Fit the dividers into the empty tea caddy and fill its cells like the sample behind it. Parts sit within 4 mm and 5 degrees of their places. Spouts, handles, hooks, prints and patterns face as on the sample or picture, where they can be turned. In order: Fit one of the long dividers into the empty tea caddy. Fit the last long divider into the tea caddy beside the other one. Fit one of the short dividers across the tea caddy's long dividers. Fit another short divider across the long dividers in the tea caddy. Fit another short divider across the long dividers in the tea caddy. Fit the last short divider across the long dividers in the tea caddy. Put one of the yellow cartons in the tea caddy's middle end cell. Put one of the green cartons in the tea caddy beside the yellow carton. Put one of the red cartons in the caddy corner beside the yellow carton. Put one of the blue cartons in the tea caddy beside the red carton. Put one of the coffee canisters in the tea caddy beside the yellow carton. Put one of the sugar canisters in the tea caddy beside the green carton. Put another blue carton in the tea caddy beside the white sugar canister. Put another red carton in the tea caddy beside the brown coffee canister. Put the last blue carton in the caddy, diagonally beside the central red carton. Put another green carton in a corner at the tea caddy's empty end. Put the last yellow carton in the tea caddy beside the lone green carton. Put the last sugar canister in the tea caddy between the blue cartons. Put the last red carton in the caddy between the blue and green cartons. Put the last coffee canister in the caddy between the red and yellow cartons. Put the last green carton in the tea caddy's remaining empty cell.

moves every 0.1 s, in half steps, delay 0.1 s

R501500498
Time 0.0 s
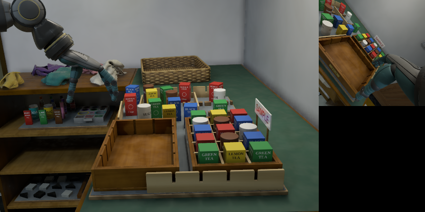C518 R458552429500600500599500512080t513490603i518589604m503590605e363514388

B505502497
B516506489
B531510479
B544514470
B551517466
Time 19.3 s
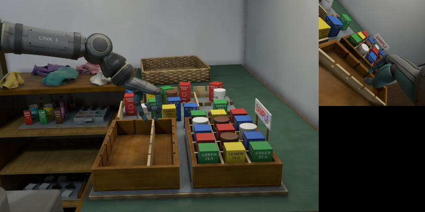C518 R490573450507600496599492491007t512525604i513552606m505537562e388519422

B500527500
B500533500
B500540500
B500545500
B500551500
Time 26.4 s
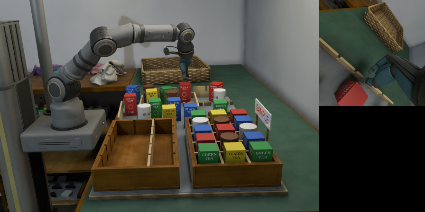C518 R524585586503597477510522597007t512525604i513552606m505537562e448535550

R495526490
R496528494502500501500t500503500i500497500
R499524497506500500500t501505500i501494500
R501518498513500501500
Rt500505500i501494500
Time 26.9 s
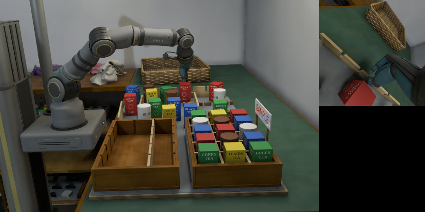C518 R523590585503598479510520597002t513528604i513549606m505537562e447536548

Rt500504500i501494499
Rt500501500i500497500
Rt500501499i500497499
Ri500498499m500500499
Rt500502499m500500498
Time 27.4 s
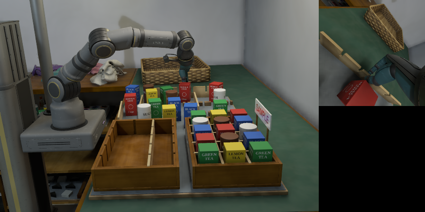C518 R523591585503599483510517598000t513529605i514545606m505537562e447536546

hold
hold
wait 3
R500486500
R500468500
R500434500
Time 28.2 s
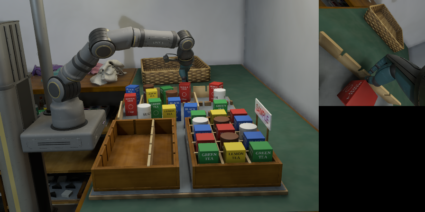C518 R523590585503599483510517598000t513529604i514546606m505537560e447536546

R500406496
R495394485503504499500
R489400468503510499500
R478422436503520497500e457470477
R469442409502528494500e433460462
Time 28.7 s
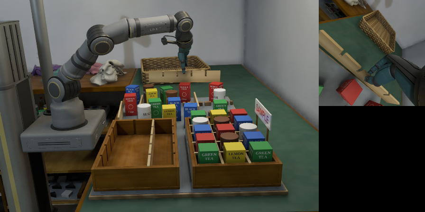C518 R522571582503599484513516598000t513529604i514546606m505537560e445534549

R462466387505536493500e414456456
R457484377505540493500
R457496372505542493500
R456500370505542493500
R458500370505542493500
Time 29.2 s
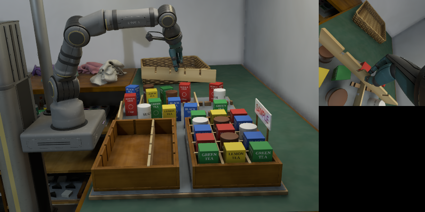C518 R515565560504599486537511592000t513529604i514546606m505537560e428525542

R458500370506542496500
R458500370506542496500
R456500370506542496500
R456500370504542495500
R458498370504542495500
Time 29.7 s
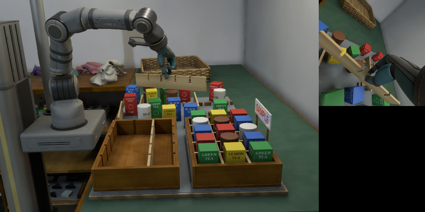C518 R504565530505599489567505574000t513529604i514546606m505537560e415520542

R458498370504542495500
R458500370506542496500
R457502372506542496500
R457502372506542496500
R457506372504542495500e483518459
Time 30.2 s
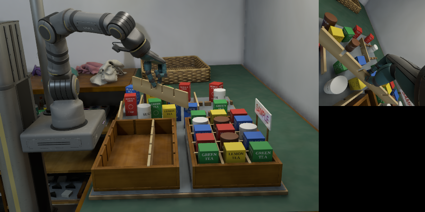C518 R494565502505600492587499550000t513529604i514546606m505537560e409520539

R458508370504542495500
R458512370506542496500
R459514373505542498500
R459518373505542498500
R458520375505540498500
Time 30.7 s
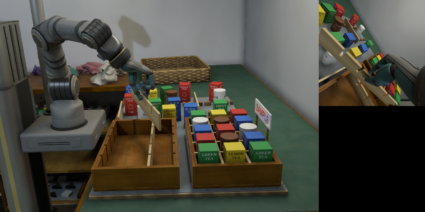C518 R484567474506600495598495520000t513529604i514546606m505537560e406525530

R459524377505540498500
R463526389505536498500
R473526415503528499500
R483522444501520498500
R492514471
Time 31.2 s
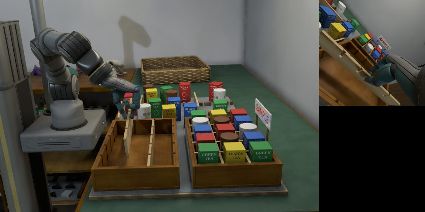C518 R476573451507600497600493494000t513529604i514546606m505537560e408534519

hold
R501502498
hold
hold
hold
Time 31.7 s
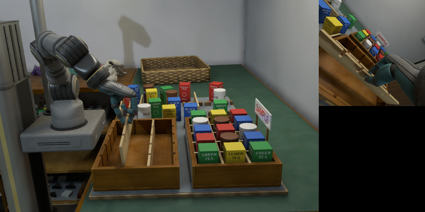C518 R475574449507600496599492491000t513529604i514546606m505537560e408536518

hold
hold
R501500503
hold
hold
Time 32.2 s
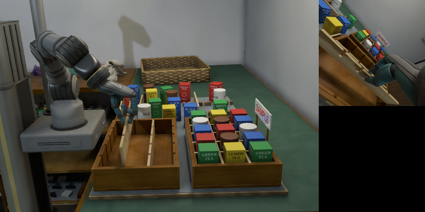C518 R475574449507600496599492491000t513529604i514546606m505537560e408536518

hold
R504500501499500504500
R503500503495502507500
R505502504495502509500
R505506504492502510500
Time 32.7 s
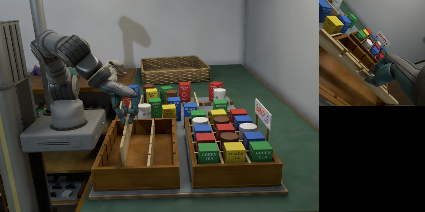C518 R475575449506600495599494491000t513529604i514546606m505537560e408535518

R506510502
R504512501
R502514501
R500514500
hold
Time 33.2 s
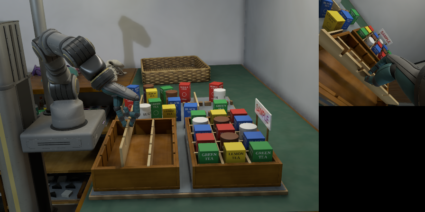C518 R476577449501600492600498490000t513529604i514546606m505537560e409534520

hold
hold
R502500501
hold
R502502501
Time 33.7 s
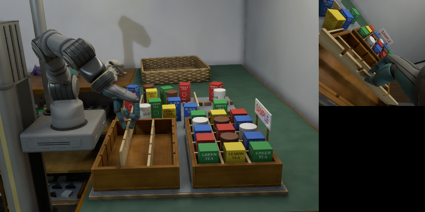C518 R476578449501600492600498490000t513529604i514546606m505537560e408534520

R502508501
R499518502
R500526500499500502500
R500532500
R500536500
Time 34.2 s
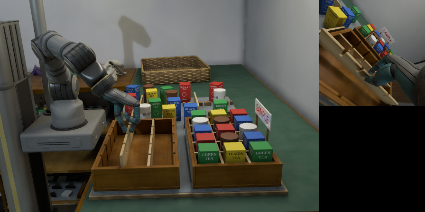C518 R476581449501600492600498490000t513529604i514546606m505537560e408534519

R500538500
R499534502
R502528501t501502500i500499500
R502518501t500501500
Rt500499500i500501500
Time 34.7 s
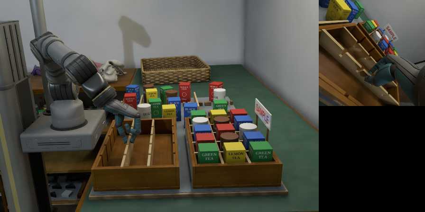C518 R476589449501600492600499490000t513530604i514546606m505537560e407535519

Rt500498500
Rt500497500i500502500
Rt500497500i500503500
Rt500496500i499507500m500500501
Rt500498500
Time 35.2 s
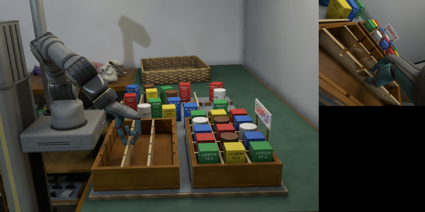C518 R476589449501600492600499490003t512526604i514548606m505537560e407535518

Ri499504500m500500502
Rt500501500
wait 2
R501486503
R502470505t500499500i500501500
R511448517497500501500
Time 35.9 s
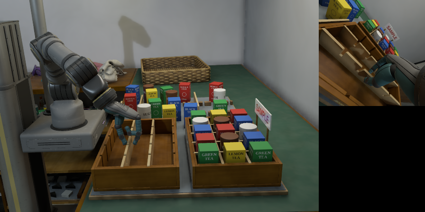C518 R476589449500600492600499490006t512526604i513553606m505537562e407535519

R519436533
R537440561496500499500
R550454588494500498500
R561474605493500497500
R565488615
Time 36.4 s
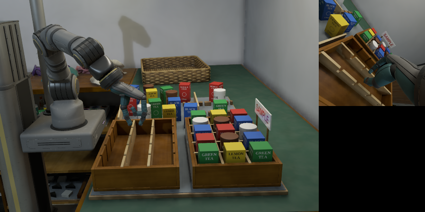C518 R481578458501599489600498490007t512525605i513553606m505537562e408528526

R565496615494500498500
R566498618494500498500
R564498617493500497500
R567500616492500499500
R567500616
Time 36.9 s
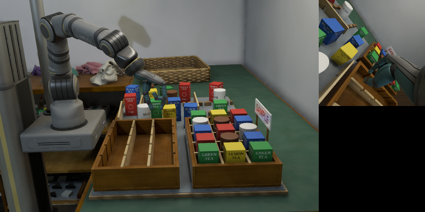C518 R495576482502599484599496490007t512525605i513553606m505537562e410519541

R567500616494498498500
R565500615494498498500
R565504615493500497500
R567508616493500497500
R567512616493500497500
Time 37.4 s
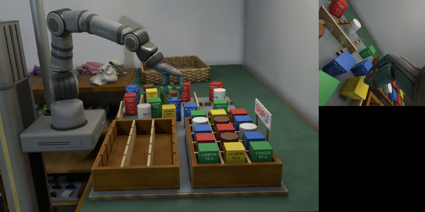C518 R508576505503598480599495491007t512525605i513553606m505537562e414517552

R567518616494500498500
R564522612494500498500
R562526607494500498500
R556530599494500498500
R543530577e538512502
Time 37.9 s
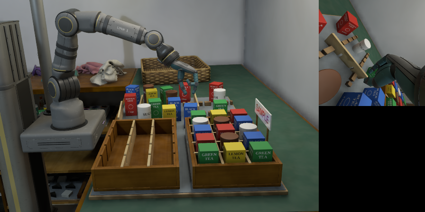C518 R524580531505596474599493491007t512525605i513553606m505537562e421518555

R528526549497500497500e527510497
R514516525e514506497
Re506502500
hold
hold
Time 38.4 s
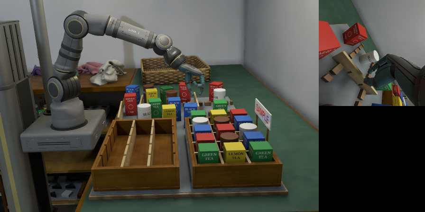C518 R531585542506596472599491492007t512525605i513553606m505537562e426520555

hold
hold
hold
R500500496
hold
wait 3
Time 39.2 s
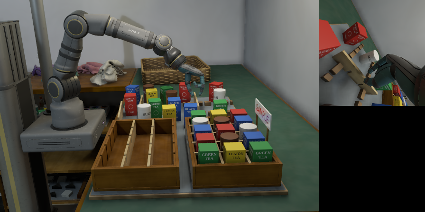C518 R531585542506596472599491492007t512525605i513553606m505537562e426519555

R500510500
R498522499t500503500i500496500
R498532499t500505500i500494500
R496532499t500505500
R497522501502498501500t500505500i501493500
Rt500505500i501494499
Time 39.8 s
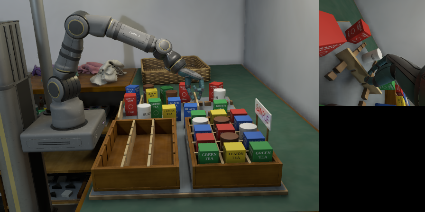C518 R530590542506596472599491492001t512528605i513549606m505537562e427520555

R500504500t500505500i501494499
Rt501502499
Rm500500499
Rm500500498
Ri500497499
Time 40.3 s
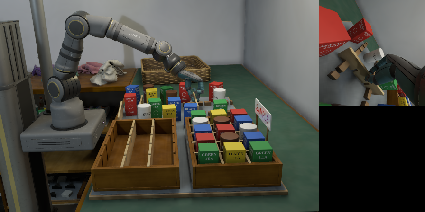C518 R530591542506596473599491492000t512530605i514546606m505537562e427520555

R501500498
hold
hold
R501486498
R501468498498502499500
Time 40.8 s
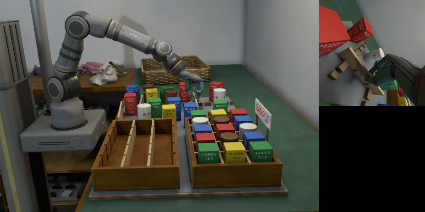C518 R530591542506596473599492492000t513530604i514545606m505537560e427520555

R498436495500504500500
R492408486500508500500
R481396465503518499500
R471400442504530500500
R461418423507538498500
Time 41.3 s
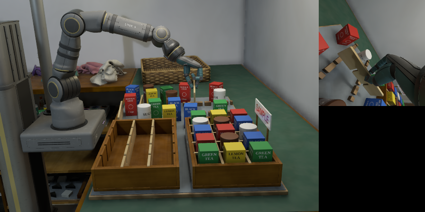C518 R528575538505596473599491485000t513530604i514545606m505537560e423518556

R456434414507544498500
R455452412507546498500
R455464410506548500500
R455476410506546500500
R455486410504546501500
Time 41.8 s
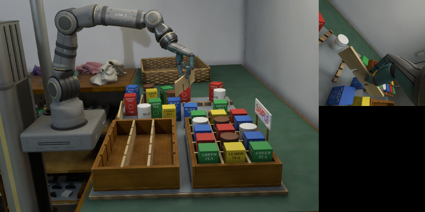C518 R518563520497597478588492454000t513530604i514545606m505537560e419517558

R455494410502546501500
R455502410502548501500
R453510409502548501500
R453514409501548503500
R453518409501546503500
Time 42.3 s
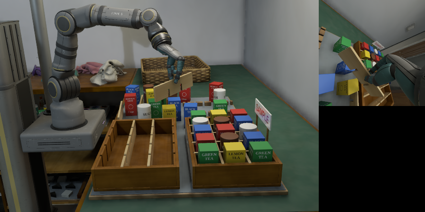C518 R508563501490598483567494426000t513530604i514545606m505537560e419517555

R455518410499546504500
R455518410499546504500
R455518410499546504500
R455518410499548504500e527522459
R455520412496546505500e529526458
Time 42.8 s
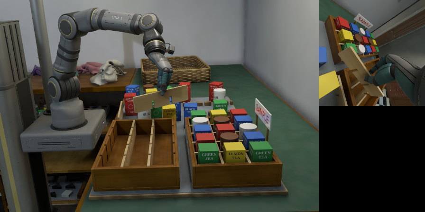C518 R497567482483598488538495408000t513530604i514545606m505537560e424520550

R455520412496546505500e532532455
R455520412495546507500e536536456
R456520414495544507500
R460522420493542506500
R470522437494532504500
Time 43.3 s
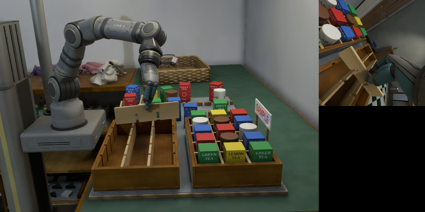C518 R487571463475597492505493400000t513530604i514545606m505537560e430527540

R480520458497522503500
R489514479
R495506492497504501500
hold
hold
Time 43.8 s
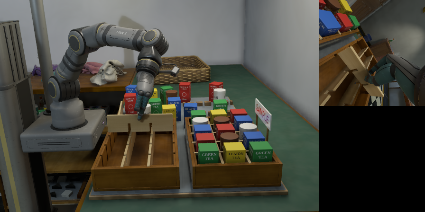C518 R483574456472596494492491401000t513530604i514545606m505537560e434532535

hold
hold
hold
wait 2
R503502499502498501500
R503504499504496501500
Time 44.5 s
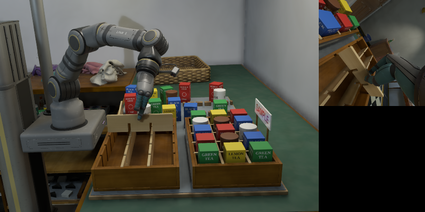C518 R483574456472596493492491401000t513530604i514545606m505537560e434532535

R503508497504494501500
R503508499504492501500
R501510498
R500510500
R500514500
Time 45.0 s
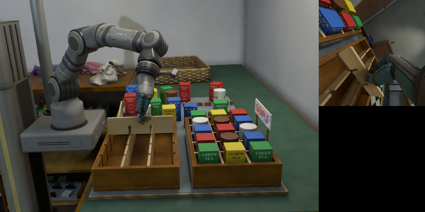C518 R483576456471596494496493400000t513530604i514545606m505537560e434532534

R502514501
R502512501
hold
hold
hold
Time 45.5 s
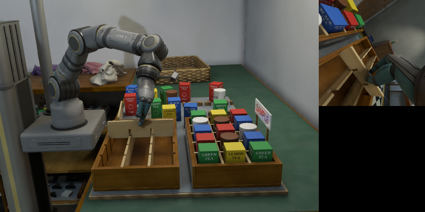C518 R483578456471596494497493400000t513530604i514545606m505537560e434532534

hold
R499506502491500501500
R501514503483500500500
R500520504476500501500
R500524504474500501500
R499524504
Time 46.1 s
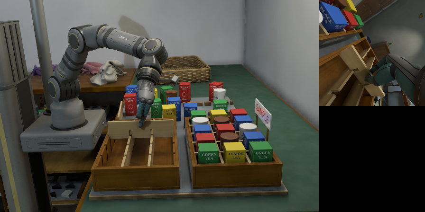C518 R483580456471595487496485401000t513530604i514545606m505537560e434530537

R499526502
R498528499
R500532500t499502499i500498499
R500536500500500500500t500501500i500499500
R500538500t500499500i500501500
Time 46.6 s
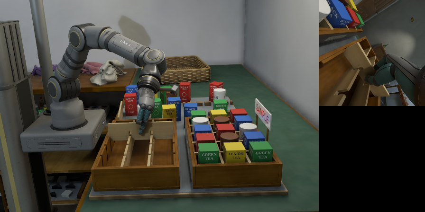C518 R483585456471593479497477403000t513530604i514545606m505537559e434530539

R500538500i500501500
R500538500t501498500i500501500
R498536499t500497500i499503500
R499528497t500494500i499509499m500500502
R499518497t500495500i499513499m500500503
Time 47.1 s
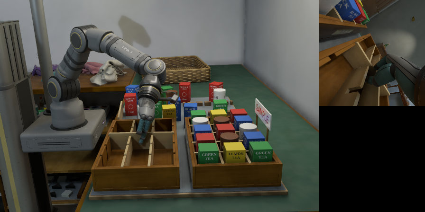C518 R483593456471593479496477403001t513528604i513546606m505537559e436531538

Rt500498500i499507498
Rt500501500i500502499
Ri500498500m500500504
Rm500500505
hold
R502500501i500499500m500501506
